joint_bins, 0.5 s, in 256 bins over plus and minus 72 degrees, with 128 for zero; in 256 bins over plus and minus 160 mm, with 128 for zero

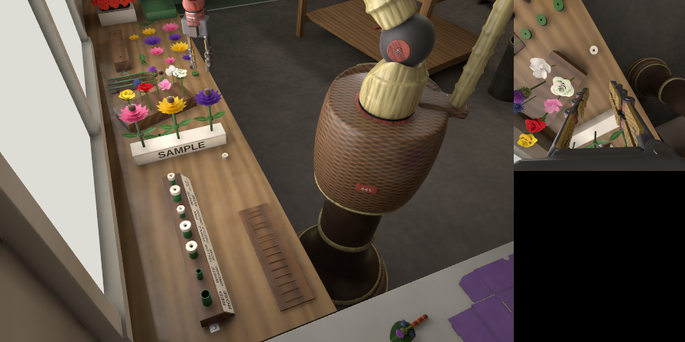R joints 107 40 27 63 1 51 -115, -174 -680 1055, 1 1 -100, -13 99 1, 44. Torso joints 419. Base. Camera 936 -107 1772, -65 -21 -73, -30 95 0

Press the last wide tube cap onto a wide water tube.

136 152 124 110 128 126 129 85 128 128 128 128
